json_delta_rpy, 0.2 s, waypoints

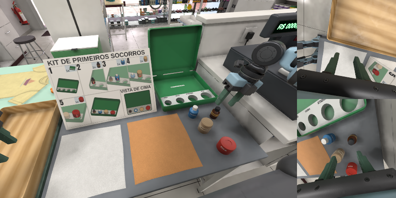R 459 -414 927, 1 23 -97, -14 -96 -23, 55. L 427 298 980, 0 0 -100, 100 1 0, 40. Base. Head -15 45. Camera 197 -21 1302, 68 -18 -71, -26 -97 0

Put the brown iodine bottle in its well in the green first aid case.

{"right": {"position": {"x": 7.4, "y": -1.3, "z": -4.8}, "rotation": {"roll": -3.6, "pitch": 0.3, "yaw": 2.0}}, "left": {"position": {"x": 0.0, "y": -0.1, "z": 0.0}}, "base": {"forward": -0.1, "left": 0.0, "turn_left": 0.0}}
